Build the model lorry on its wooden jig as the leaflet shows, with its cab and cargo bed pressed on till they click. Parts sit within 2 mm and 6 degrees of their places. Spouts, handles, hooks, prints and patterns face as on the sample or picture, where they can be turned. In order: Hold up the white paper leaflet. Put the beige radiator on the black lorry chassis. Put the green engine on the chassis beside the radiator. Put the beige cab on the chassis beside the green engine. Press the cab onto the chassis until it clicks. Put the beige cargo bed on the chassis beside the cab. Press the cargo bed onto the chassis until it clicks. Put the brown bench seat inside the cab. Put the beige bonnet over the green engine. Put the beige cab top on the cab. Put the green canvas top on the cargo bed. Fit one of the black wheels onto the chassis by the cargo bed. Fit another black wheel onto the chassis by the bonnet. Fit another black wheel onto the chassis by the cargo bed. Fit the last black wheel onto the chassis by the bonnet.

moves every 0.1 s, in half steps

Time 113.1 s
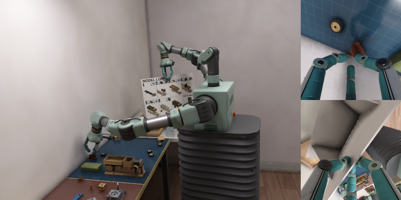C513 R526574750508597475531474408000t500492646i505505646m495505646e583539738 L401658631468592523551537422020t500518646i516491646m484491646e469605566

hold
L504496495
L505496494
hold
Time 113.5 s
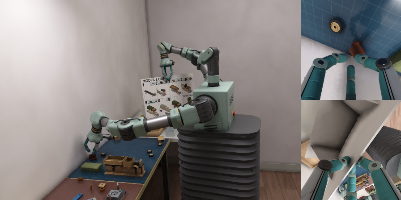C513 R526574750508597476531474408000t500492646i505505646m495505646e583539738 L401658631468592523551537422020t500518646i516491646m484491646e469605565

hold
hold
hold
L501504498
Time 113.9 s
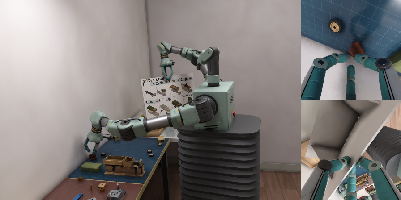C513 R526574750508597475531474408000t500492646i505505646m495505646e583539738 L401658630468592523551537422020t500518646i516491646m484491646e469605565

L500512497
L501520498
L501520498
L501516498
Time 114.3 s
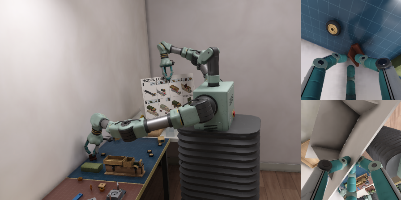C513 R526574750508597476531474408000t500492646i505505646m495505646e583539738 L401661631468592523551537422020t500518646i516491646m484491646e469606566

L501510496
hold
hold
L502498497
